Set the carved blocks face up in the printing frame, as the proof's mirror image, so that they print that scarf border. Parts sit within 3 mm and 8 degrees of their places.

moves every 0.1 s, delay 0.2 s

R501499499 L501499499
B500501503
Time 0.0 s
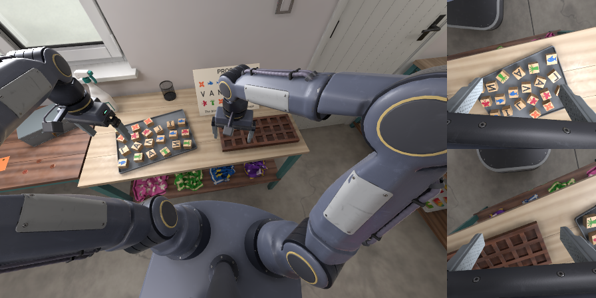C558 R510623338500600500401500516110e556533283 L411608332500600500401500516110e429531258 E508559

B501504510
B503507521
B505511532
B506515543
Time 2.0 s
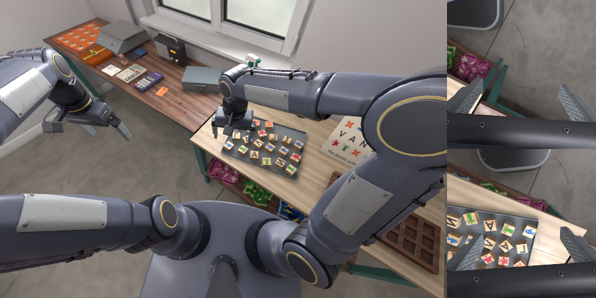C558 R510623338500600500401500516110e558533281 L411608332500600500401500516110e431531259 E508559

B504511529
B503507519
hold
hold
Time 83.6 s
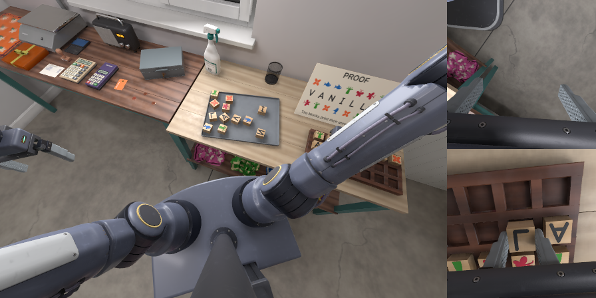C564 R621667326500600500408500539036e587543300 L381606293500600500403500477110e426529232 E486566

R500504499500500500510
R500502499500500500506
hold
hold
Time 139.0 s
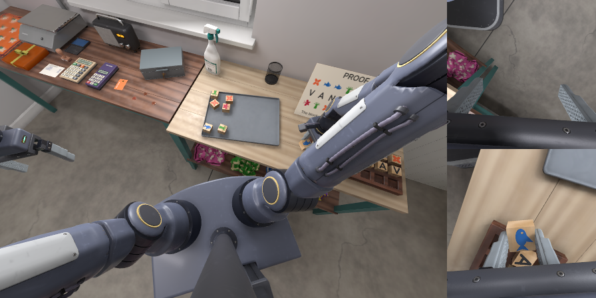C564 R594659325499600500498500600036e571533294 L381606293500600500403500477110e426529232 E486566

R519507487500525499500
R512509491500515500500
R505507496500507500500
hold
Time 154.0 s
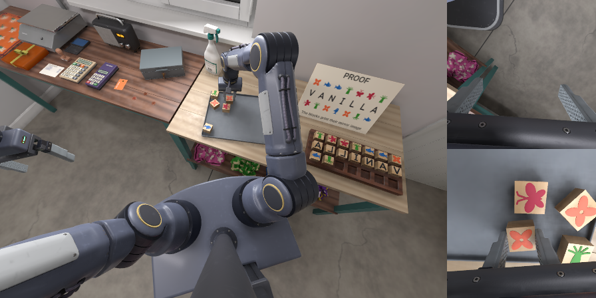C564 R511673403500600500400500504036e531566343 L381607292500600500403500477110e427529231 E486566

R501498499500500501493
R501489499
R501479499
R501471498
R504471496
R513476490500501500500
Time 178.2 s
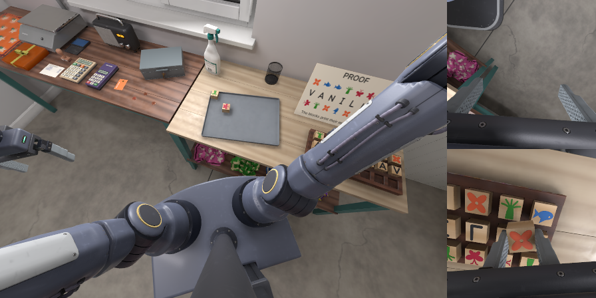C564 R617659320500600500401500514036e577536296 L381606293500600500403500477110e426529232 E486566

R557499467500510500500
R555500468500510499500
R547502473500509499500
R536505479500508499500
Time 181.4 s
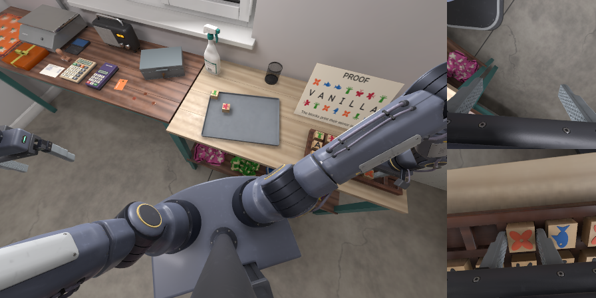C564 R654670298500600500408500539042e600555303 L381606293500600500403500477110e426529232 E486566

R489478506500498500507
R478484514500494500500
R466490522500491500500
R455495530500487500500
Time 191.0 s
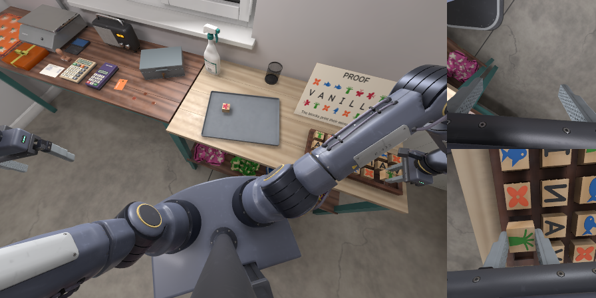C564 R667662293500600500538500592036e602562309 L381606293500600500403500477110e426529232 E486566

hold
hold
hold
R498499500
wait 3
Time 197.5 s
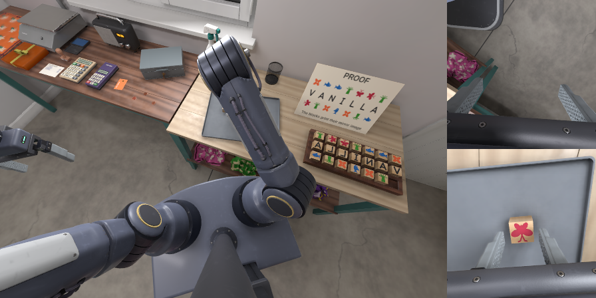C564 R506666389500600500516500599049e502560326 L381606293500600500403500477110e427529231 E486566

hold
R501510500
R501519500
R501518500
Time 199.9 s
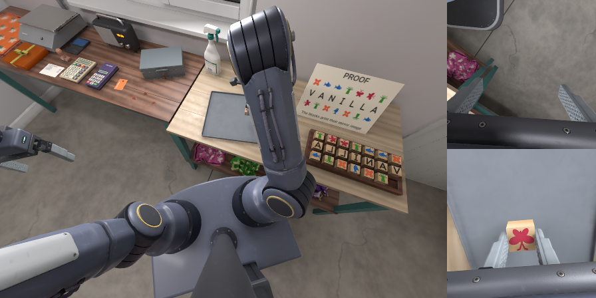C564 R540659370500600501521500598036e520543319 L381607293500600500403500477110e427529231 E486566

R561500465500503500500
R561499465500503499500
R560499466500502499500
R560499466500502500500
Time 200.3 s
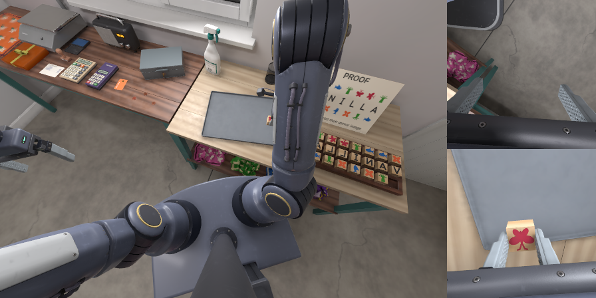C564 R564659356500600500524500597036e537538316 L381607293500600500403500477110e426529231 E486566

R561500465500502500500
R561500465500503500500
R560500465
R560499466499502499500
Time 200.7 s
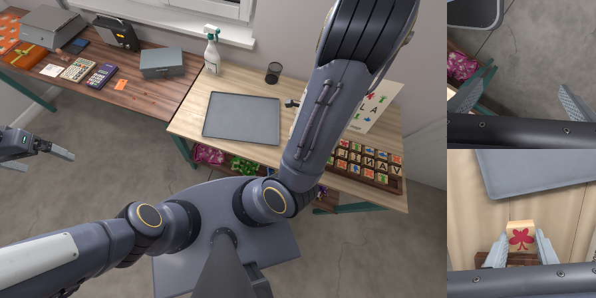C564 R588659341499600501527500596036e553536313 L381607293500600500403500477110e426529232 E486566

R561499465499502499500
R560499466500503499500
R562499465
R560500466500502500500
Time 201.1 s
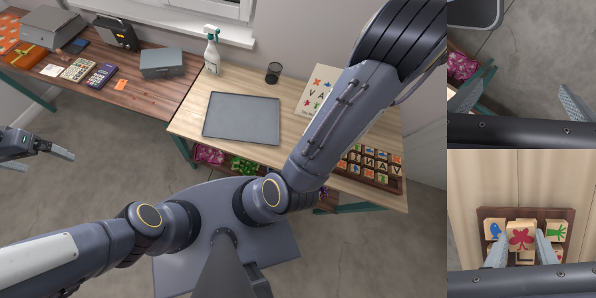C564 R612659327500600500530500595036e568538310 L381607293500600500403500477110e426529232 E486566

R560500465500503500500
R559500465e532522507
R559499465500502499500e534524506
R560499466500502499500
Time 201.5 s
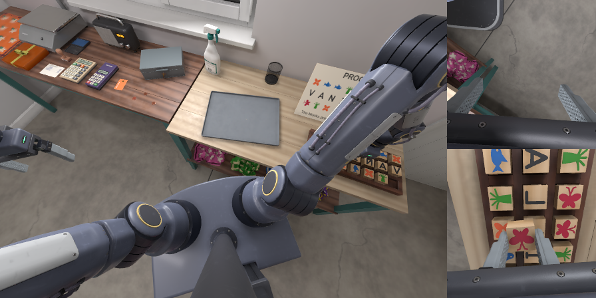C564 R633659314499600500533500594036e578543311 L381606293500600500403500477110e426529232 E486566

R560499466500503500500
R560500465500503500500
R558500466
R550502470500502499500
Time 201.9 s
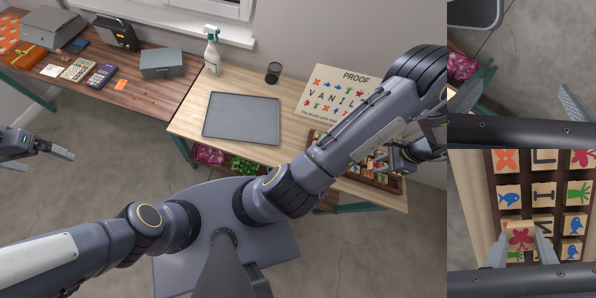C564 R661659298499600500536500593036e597557311 L381606293500600500403500477110e426529232 E486566

R541504475500502499500
R526507484
R516508490
R507505496
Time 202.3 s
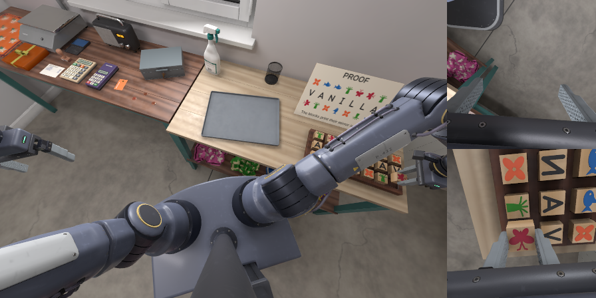C564 R677660289499600500538500592036e607567307 L381606293500600500403500477110e426529232 E486566

R502501499
hold
hold
hold
hold
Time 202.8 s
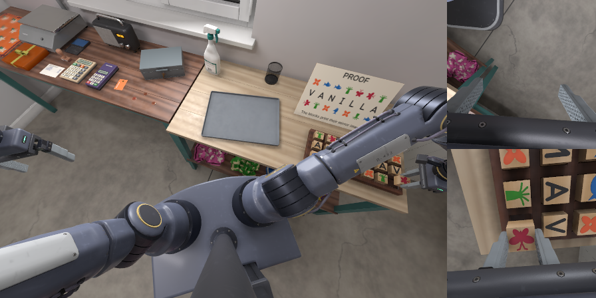C564 R680662287500600500538500592036e611571305 L381606293500600500403500477110e426529232 E486566

R498499500
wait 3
R500505499
R500511499
R500513499
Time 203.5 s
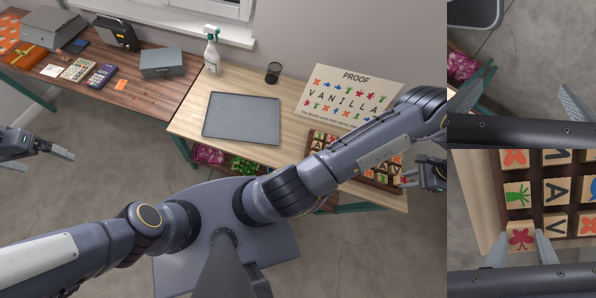C564 R679663287500600500538500592036e611571306 L381606293500600500403500477110e426529232 E486566

R499511499
R499509499
R499508500
R500506500
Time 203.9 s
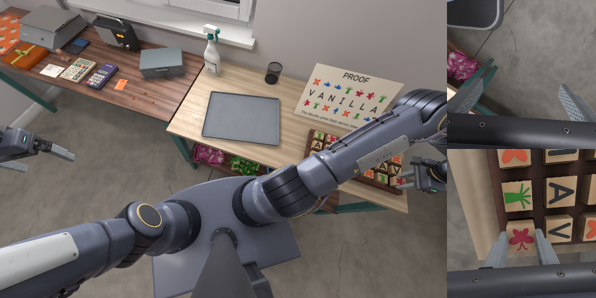C564 R679667287500600500538500592036e612574306 L381606293500600500403500477110e426529232 E486566

R499505500500500500510
R499501500500500500506
hold
hold
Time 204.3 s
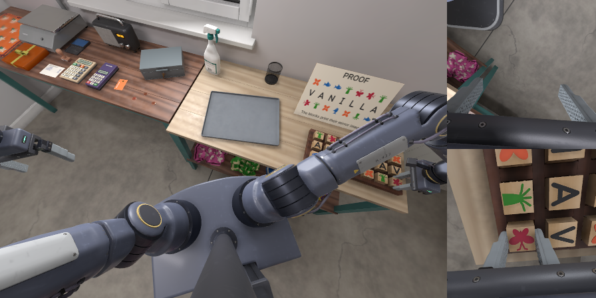C564 R679670287500600500538500592036e613575306 L381606293500600500403500477110e426529232 E486566

hold
hold
R500498499
R500490499
R499480500500501500500
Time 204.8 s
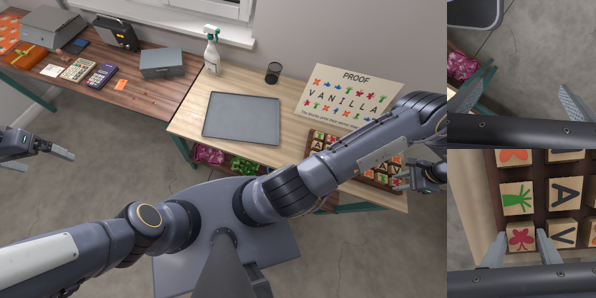C564 R679670287500600500538500592042e613575306 L381606293500600500403500477110e426529232 E486566

R498473503500502500500
R497471507500505500540
R495470514500515500540
R493468523500526499540e482486515
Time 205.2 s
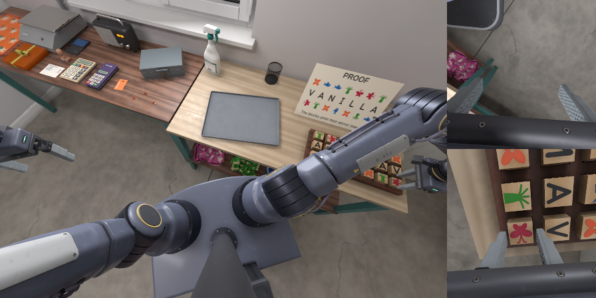C564 R679663288500600500540500592042e610570306 L381606293500600500403500477110e426529232 E486566

R490467530499536499540
R488465535499543499540
R488466536499545499532
R488466537499546499500
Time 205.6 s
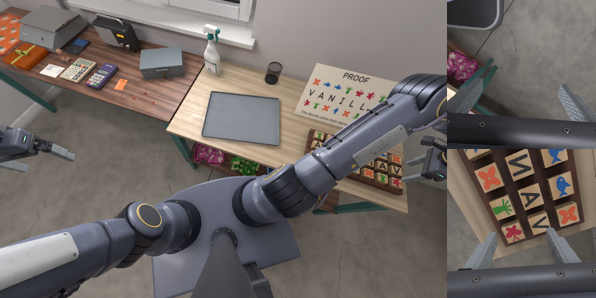C564 R677651296501600499567500574078e604566311 L381606293500600500403500477110e426529232 E486566

R489469533499544500500
R490473529499542500500
R493481521499532500500
R495487514500522500500
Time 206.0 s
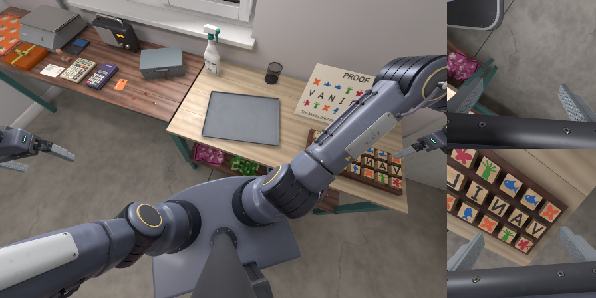C564 R673638311501600497598500520110e596562318 L381606293500600500403500477110e426529232 E486566

R497493506500512500500
hold
hold
hold
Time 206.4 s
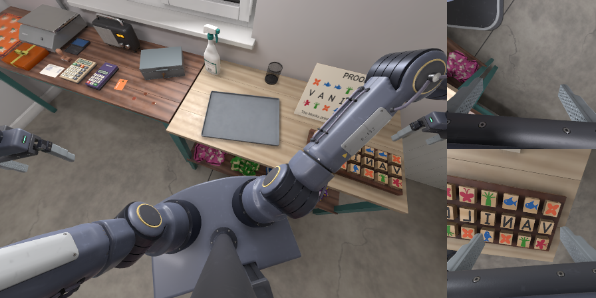C564 R671632318500600496599500485110e593562320 L381606293500600500403500477110e426529232 E486566

hold
hold
hold
hold
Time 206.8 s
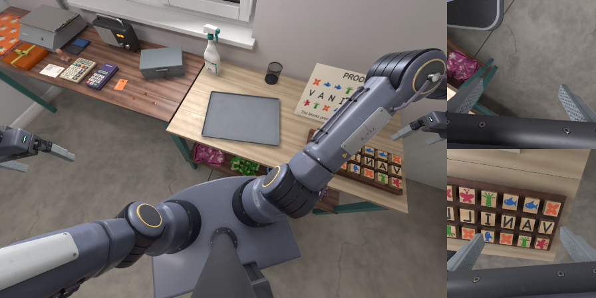C564 R670632318500600496599500485110e593562320 L381606293500600500403500477110e426529232 E486566

hold
hold
hold
hold
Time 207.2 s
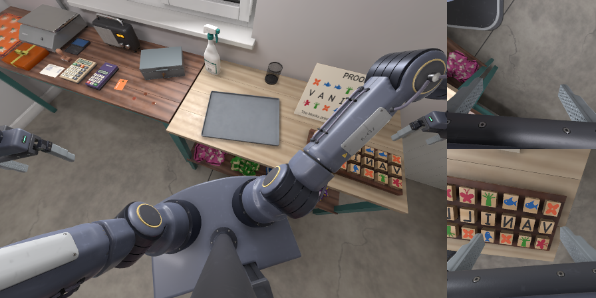C564 R670632318500600496599500485110e593562320 L381606293500600500403500477110e426529232 E486566

done
